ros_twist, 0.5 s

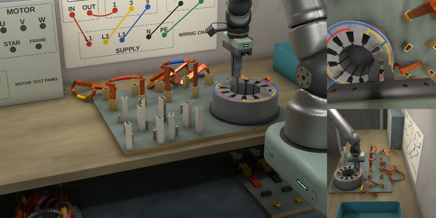R 29 -459 915, 0 0 -100, 1 -100 0, 8. Base. Camera 739 982 1532, -28 -86 -42, -95 32 -2

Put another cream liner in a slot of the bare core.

twist: {linear: {x: 0.123, y: 0.024, z: 0.053}, angular: {x: 0.00, y: 0.00, z: 0.09}}
gripper: {position: 0.031}
cmd_vel: {linear: {x: 0.000, y: 0.000}, angular: {z: 0.000}}
